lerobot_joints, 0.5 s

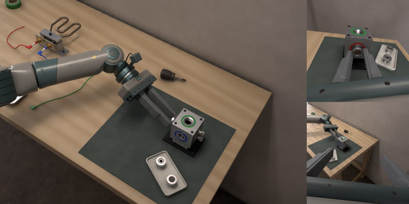R joints -14 58 63 111 -71 87 -25, 440 -563 334, 73 54 -43, 57 -82 -7, 128. L joints 61 5 -63 46 -57 65 -68, 696 -168 64, -18 -92 -35, -95 7 29, 29. Torso joints 725. Camera 125 -377 906, 56 26 -78, 48 -87 5
{"right_j1.pos": -13.8, "right_j2.pos": 58.0, "right_j3.pos": 63.3, "right_j4.pos": 110.7, "right_j5.pos": -70.7, "right_j6.pos": 87.4, "right_j7.pos": -25.2, "right_grip.pos": 100, "left_j1.pos": 60.9, "left_j2.pos": 4.7, "left_j3.pos": -63.0, "left_j4.pos": 45.9, "left_j5.pos": -57.2, "left_j6.pos": 65.2, "left_j7.pos": -67.6, "left_grip.pos": 22, "t1.pos": 724.8}

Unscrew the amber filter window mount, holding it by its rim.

{"right_j1.pos": -13.8, "right_j2.pos": 58.0, "right_j3.pos": 63.4, "right_j4.pos": 110.7, "right_j5.pos": -70.6, "right_j6.pos": 87.5, "right_j7.pos": -25.1, "right_grip.pos": 100, "left_j1.pos": 58.1, "left_j2.pos": 9.3, "left_j3.pos": -63.4, "left_j4.pos": 58.8, "left_j5.pos": -64.0, "left_j6.pos": 54.1, "left_j7.pos": -75.8, "left_grip.pos": 34, "t1.pos": 724.8}
